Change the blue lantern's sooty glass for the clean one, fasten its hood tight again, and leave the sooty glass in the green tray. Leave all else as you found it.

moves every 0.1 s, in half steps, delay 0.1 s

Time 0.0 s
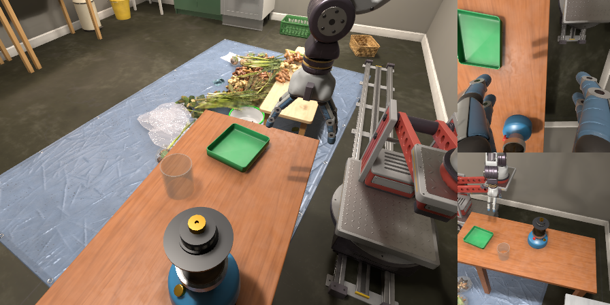C544 R545605378500600499592500460126t518426647i518574647m482574647r482426647e620484366

hold
R493496491500526500500t500504500i500496500m500496500r500504500
R483490478502568500500t500507500i500493500m500493500r500507500
R474486463502594500500t500510500i500490500m500490500r500510500
R467482453500602502500t500510500i500490500m500490500r500510500
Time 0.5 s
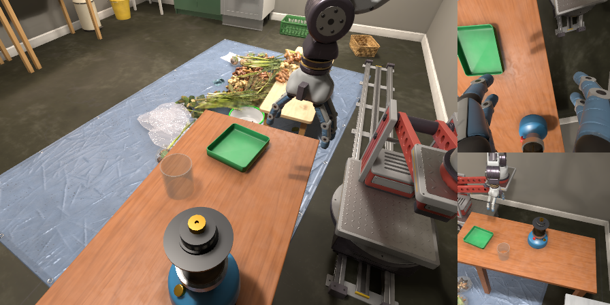C544 R542603374500600500568500427117t518433647i518566647m482566647r482434647e618484365

R464480448500604502500t500509500i500490500m500490500r500510500
R460478446500604502500t500507500i500489500m500489500r500511500
R457478444500604500500t500505500i500489500m500489500r500511500
R457476442498604500500t500505500i500489500m500489500r500511500
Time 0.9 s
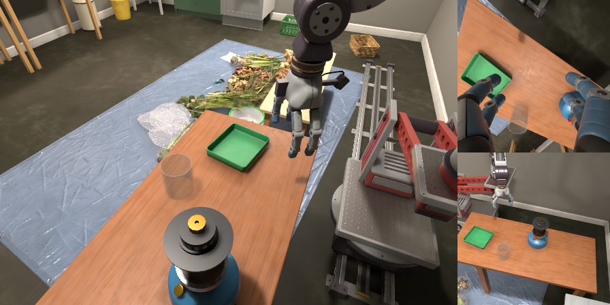C544 R535599364500600501508501400097t518443647i518555647m482555647r482445647e616485362

R459478442498604502500t500506500i500489500m500489500r500511500
R459478442500604502500t500507500i500489500m500489500r500511500
R457478442500604502500t500508500i500489500m500489500r500511500
R457478442498604502500t500509500i500489500m500489500r500511500
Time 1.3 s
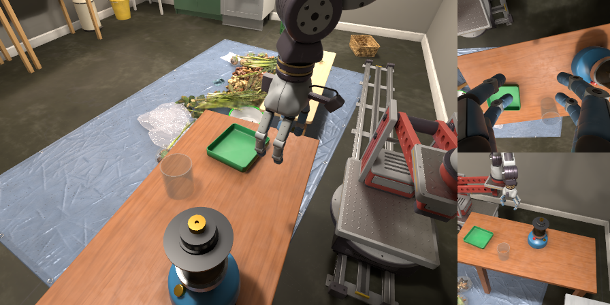C544 R525594350500600501430501429073t518451647i518541647m482541647r482459647e610488356

R459478442498602502500t500509500i500488500m500488500r500512500
R459478442498602502500t500509500i500489500m500489500r500511500
R457480442498604502500t500509500i500495500m500495500r500505500
R457480442498604500500t500510500i500496500m500496500r500504500
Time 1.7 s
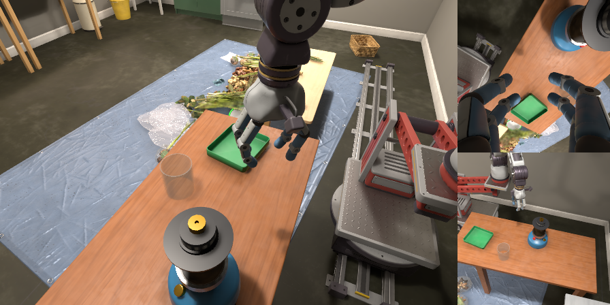C544 R517589337500600500400500496050t518463647i518529647m482529647r482471647e604492352

R457480440500604500500t500507500
R457480442500604502500t500506500
R459480442500604502500t500503499i500496499m500496499r500504499
R459480442498604502500t500507498i500491497m500491497r500509497
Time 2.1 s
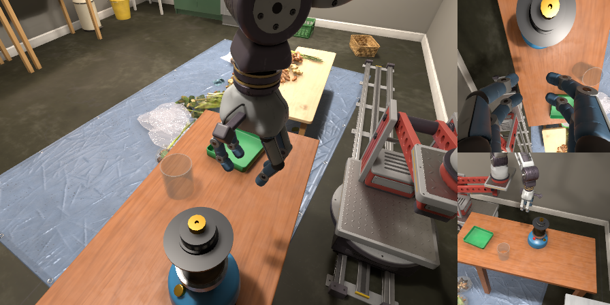C544 R509585326500600500419500559041t518470647i518527647m482527647r482473647e598496347

R457484440498604502500t500502500i500501500m500501500r500499500
R457486442498604502500
R462492446500604502500i500505501m500505501r500495501
R464498452500604502500
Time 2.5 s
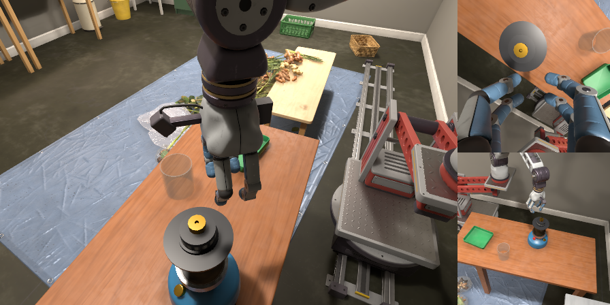C544 R500582314500600500482500598037t518473647i518526647m482526647r482474647e591503341

R469506457498604502500
R474512465498604500500
R481514474498602500500
R488520483500602502500
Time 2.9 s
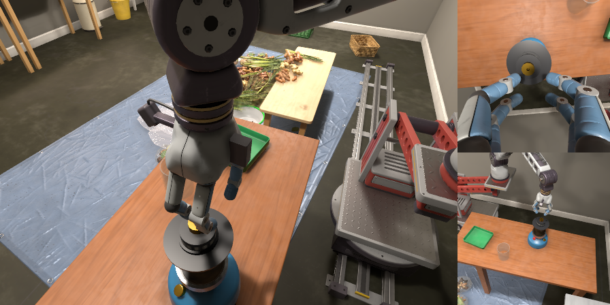C544 R493584305500600500562500578038t518473647i518527646m482527646r482473646e583512335

R495514493500578502500
R498508496500536500500
hold
R500500500500500500500
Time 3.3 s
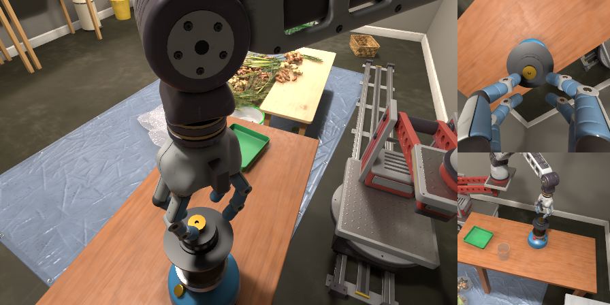C544 R493585304500600500585500552038t518473647i518527646m482527646r482473646e582513334

Rt500501500
R498506496i500499500m500499500r500501500
R491514489t500506498i500492498m500492498r500508498
R490526487t500502500i500499500m500499500r500501500
R495536494t500504499i500496499m500496499r500504499
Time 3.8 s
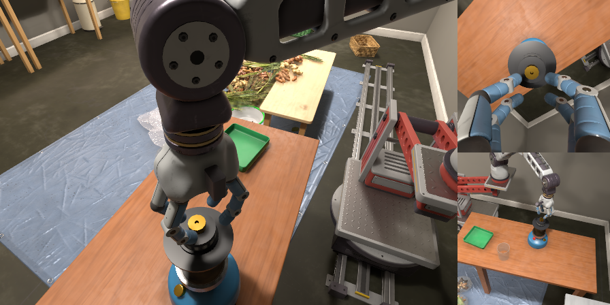C544 R492587302500600500585500552031t518476646i518523646m482523646r482477646e581514334

R500536498t500499501i500502501m500502501r500498501
R500534500
R500524500
Rt500499500
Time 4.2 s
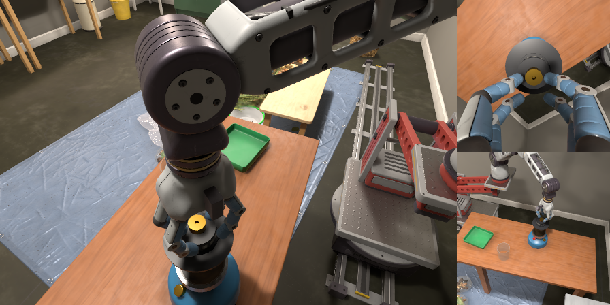C544 R491595302500600500585500552032t518476647i518524646m482524646r482476646e580516333

R500502500
Rt500501500
Rt500504500i500497500m500497500r500503500
Rt500508500i500493500m500493500r500507500
Rt500505500i500490500m500490500r500510500
Ri500495500m500495500r500505500
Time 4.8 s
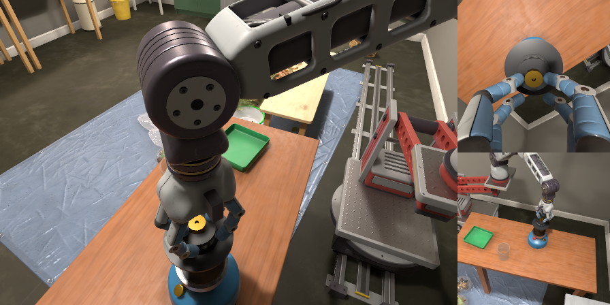C544 R491595302500600500585500552025t518480647i518521647m482521647r482479647e579516333

Rt500499500i500501500m500495500r500505500
Rt500509496i500487495m500490496r500510496
Rt500522490i500469485m500473486r500527486
Rt500533482i500456472m500462474r500538474
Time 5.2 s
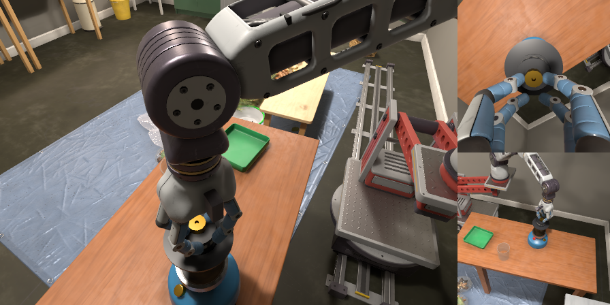C544 R491596302500600500585500552023t518481646i518520647m482511645r482489645e579517333

Rt500533482i500455471m500468477r500532477
Ri500456472m500471480r500529480
Rt499531483i500456473
Ri500457473m500472481r500528481
Rt499530484i500457474m500473482r500527482
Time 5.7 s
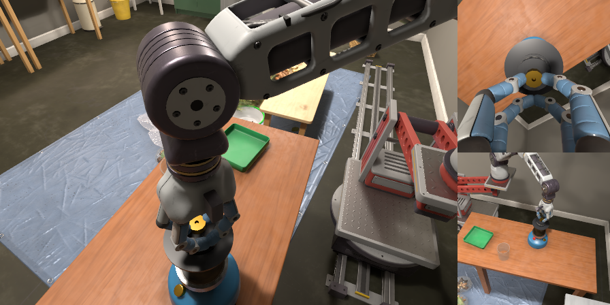C544 R491596302500600500586500552020t519483646i518519646m482505641r482495641e579517333

R502500502500488500500
R504500504500472500500
R507498505500450500500
R507498507500430500500t500530484i500458475m500473483r500527483
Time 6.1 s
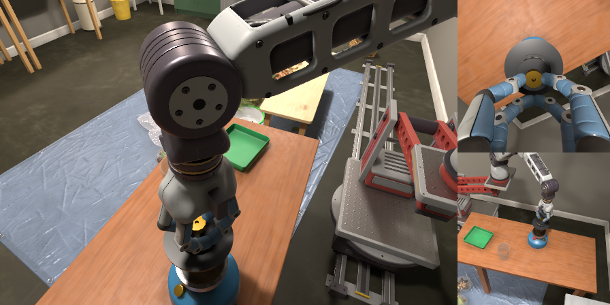C544 R492596302500600500578500563020t518482646i518518646m482505641r482495641e580516333

R509500511500408500500
R508500515502390500500
R504498520502380498500t500529485
R500498520500378498500i500459476m500474483r500526483
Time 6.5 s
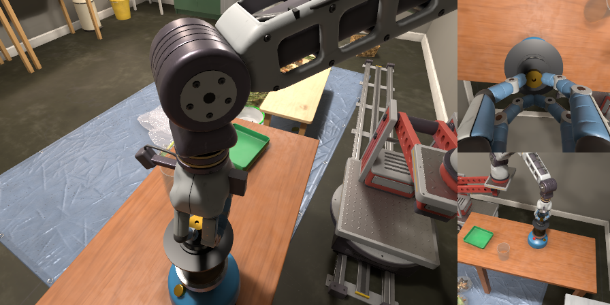C544 R494596305500600500507500600020t518483646i518518646m482505642r482495642e581513335

R496500519500378498500
R492500517500378500500
R488500515500378500500
R483498512502378500500
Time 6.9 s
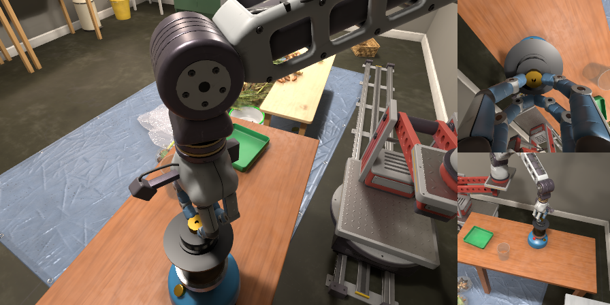C544 R492596309500600499427500568020t518483646i518518646m482505642r482495642e581514337

R481498508502378500500t501528486i500460477m500475484r500525484
R480500504500378500500
R480500500500378498500
R479500496500378498500
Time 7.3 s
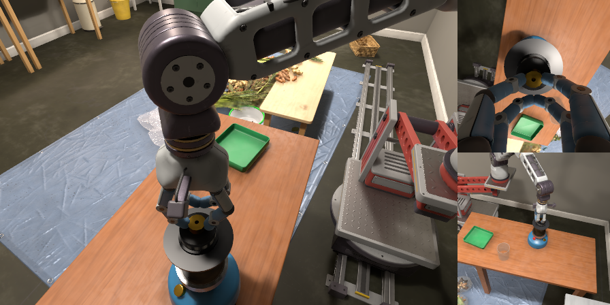C544 R489595311500600500400500496020t519482646i518518646m482505642r482495642e579516337

R481500490500376500500
R484500486500378500500
R488500483502378500500
R490498481500378500500
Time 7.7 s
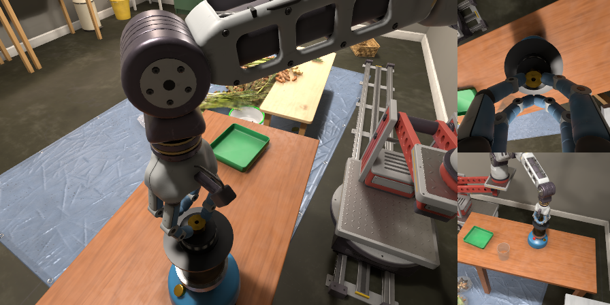C544 R485595309500600500441500420020t519482646i518518646m482505642r482495642e575520336

R496498480500378500500
R500500480500378498500i500461478
R504500479502378498500
R508498481500378500500
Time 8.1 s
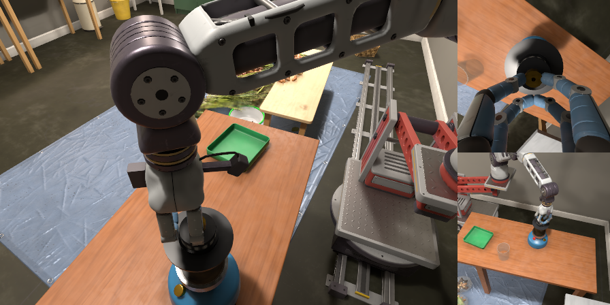C544 R485595304500600500537500407020t519482646i518518646m482505642r482495642e574523333

R512498485500378500500
R515498486500378500500t499527487i500463480m500477486r500523486
R517500490502378498500t500513495i500481493m500488494r500512494
R520498496502378498500t501500500i500499500m500499500r500501500
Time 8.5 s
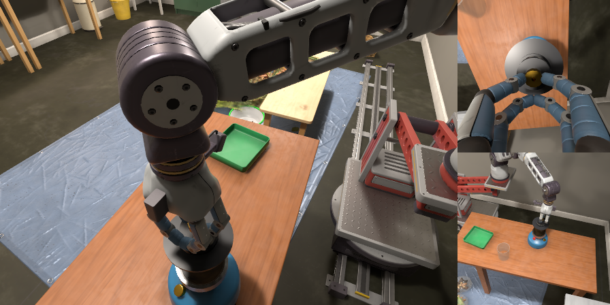C544 R487595302500600500592500460020t519482646i518518646m482505642r482495642e576521333

R516498498500408500500t500499500i500501500m500501500r500499500
R506500499500456500500
Rt500500499m500500499r500500499
R500500500t500499499i500500499m500501499r500499499
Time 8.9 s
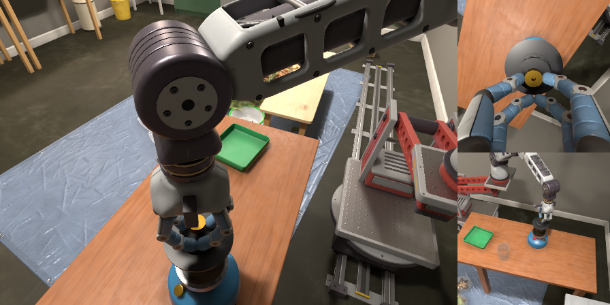C544 R489595301500600500599500512025t519480646i518521647m482507642r482493642e578519332

Rt500495500i500504500m500506501r500494501
R500500500500506500500t500494500i500506500m500512503r500488503
R492500501500546500500i500505500m500514503r500487503
R484500502500592500500t500499500i500501500m500511503r500489503
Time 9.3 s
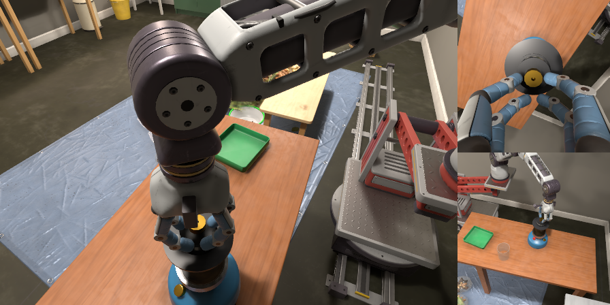C544 R489595301500600500600500507034t519475646i518525647m482514644r482486644e578518332

R483502506500616502500t499502500m500507502r500493502
R485500510498622502500
R485500512498622502500
R488500515500622500500m500501500r500498500
